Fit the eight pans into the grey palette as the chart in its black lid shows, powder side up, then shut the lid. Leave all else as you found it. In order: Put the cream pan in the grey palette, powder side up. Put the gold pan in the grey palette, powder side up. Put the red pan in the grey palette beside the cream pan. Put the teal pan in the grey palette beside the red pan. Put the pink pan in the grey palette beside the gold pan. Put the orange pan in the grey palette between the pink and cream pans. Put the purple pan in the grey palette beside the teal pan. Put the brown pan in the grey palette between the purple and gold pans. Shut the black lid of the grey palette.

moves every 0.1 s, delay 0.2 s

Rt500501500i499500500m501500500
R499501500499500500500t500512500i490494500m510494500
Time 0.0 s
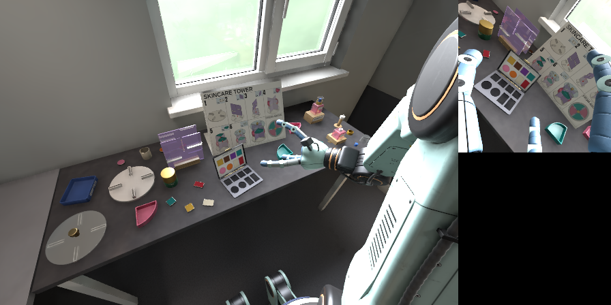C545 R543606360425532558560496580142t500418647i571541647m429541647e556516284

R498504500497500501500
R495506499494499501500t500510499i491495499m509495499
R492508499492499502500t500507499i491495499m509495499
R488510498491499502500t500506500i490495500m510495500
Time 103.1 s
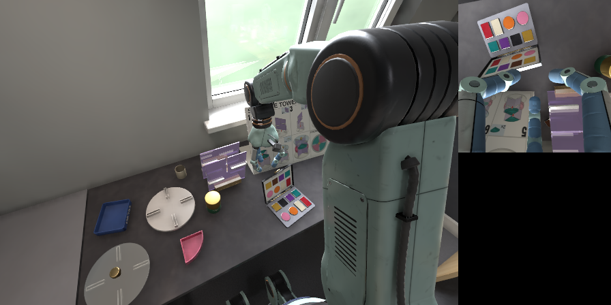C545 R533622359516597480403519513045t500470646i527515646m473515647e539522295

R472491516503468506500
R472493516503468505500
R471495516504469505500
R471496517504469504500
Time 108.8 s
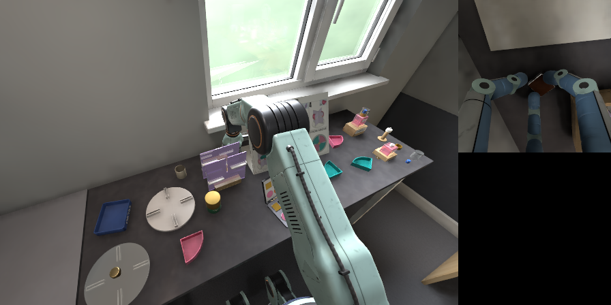C545 R508665409503600509471510405027t500480646i520510647m481510647e527561329

hold
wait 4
R500500500
R500498500
R500496500
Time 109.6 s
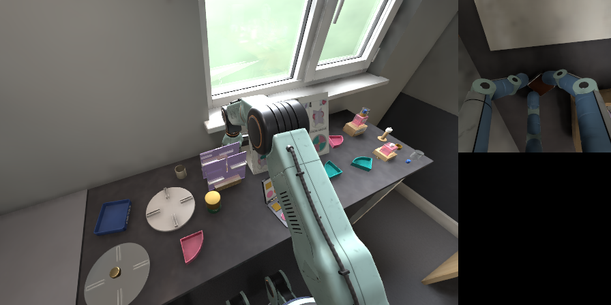C545 R508665409503600509471509405024t500482645i519509646m481509647e527561329

R500495499
R500496499
Rm504500499
hold
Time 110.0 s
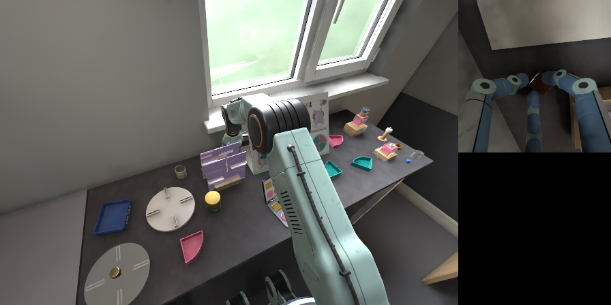C545 R508663408503600509471510405021t500482645i517509646m484508646e527560329

Rt500501501i499500501m500501501
Rt500500501i499500500m501499500
Rt500499500i500501500m500500499
Rt500495500i504503500m496502500
Rt500491500i509505501m491505501
Rt500491500i509505501m490506501
hold
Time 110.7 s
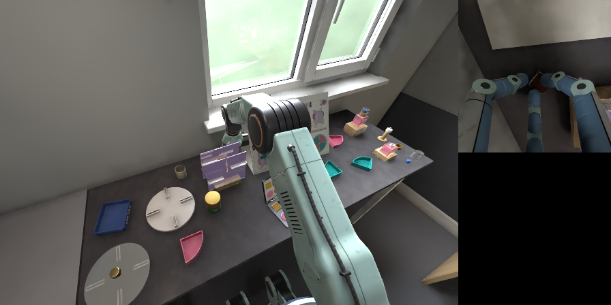C545 R508663408503600509471510405021t500481646i516510645m485508645e527559328

Rt500497500
hold
hold
R499499500
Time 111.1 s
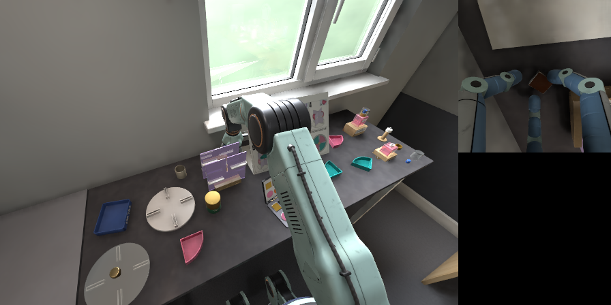C545 R508663408503600509471510405041t500471646i524514647m475514646e527559328

hold
R499500500
R500503501499499500500
R500505501t500511500i490494500m510494500
R500506500500500500500
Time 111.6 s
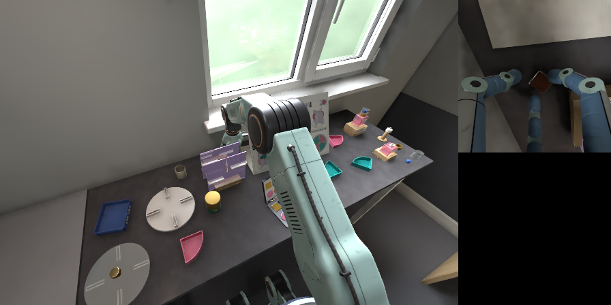C545 R508663409503600509471510405041t500471646i525515647m475514646e527559328

Rt500501500i498499499m502499499
R500501500t500502499i496498498m504498498
hold
Rm504498499
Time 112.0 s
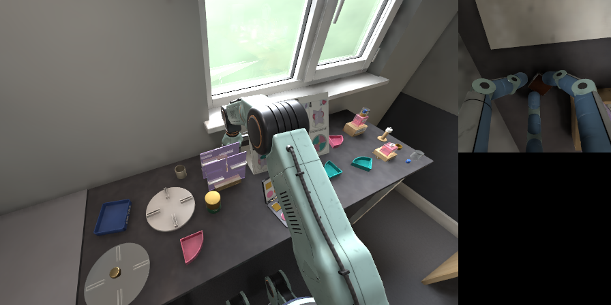C545 R508664409503600509472509405026t500480646i518510647m481510647e527561329

Rt500501500
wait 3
R500499500
R500497500
R500495500
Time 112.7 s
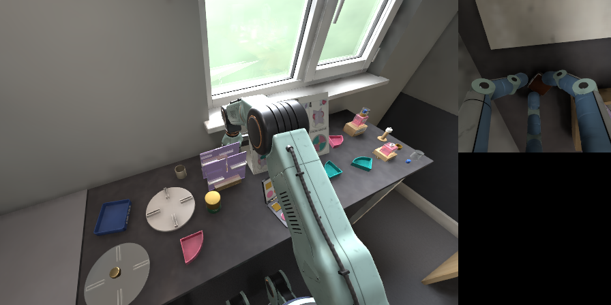C545 R508664409503600509472509405025t500481646i518510646m481509646e527561329

R500495499
R500496499
hold
hold
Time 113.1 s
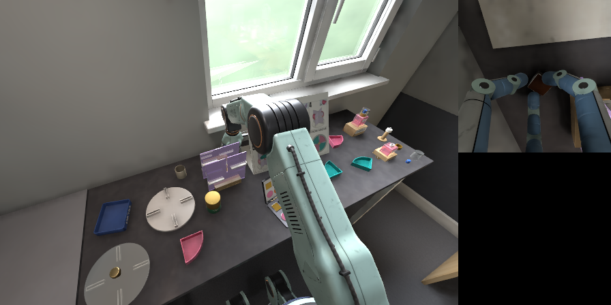C545 R508663409503600509472509405025t500481646i518510646m481509646e527560329

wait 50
R497500500501498501500
R494499500503497502500
R490498500504495503500
R487498500506494504500
